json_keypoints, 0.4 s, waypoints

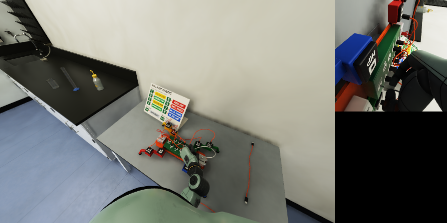R 362 -331 106, 37 -79 -49, 91 42 1, 0, tips 23 42 128, 25 66 130, 8 54 76, -14 51 67. Base. Head -24 44. Camera 105 -33 807, 66 -29 -69, -40 -92 0
{"arm": {"points": [317.0, -236.6, 165.1, 352.4, -335.3, 106.0, 370.6, -326.9, 106.2], "thumb": [23.1, 41.7, 128.4], "index": [24.7, 66.3, 130.3], "middle": [8.4, 54.4, 75.8], "ring": [-13.7, 51.5, 66.7]}, "base": [0.0, 0.0, 0.000], "head": [-0.415, 0.767]}

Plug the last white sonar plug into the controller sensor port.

{"arm": {"points": [317.4, -237.5, 156.2, 352.8, -336.2, 97.1, 370.9, -327.8, 97.3], "thumb": [24.0, 50.8, 124.7], "index": [26.8, 56.8, 124.7], "middle": [8.4, 54.4, 76.0], "ring": [-13.7, 51.6, 67.1]}}
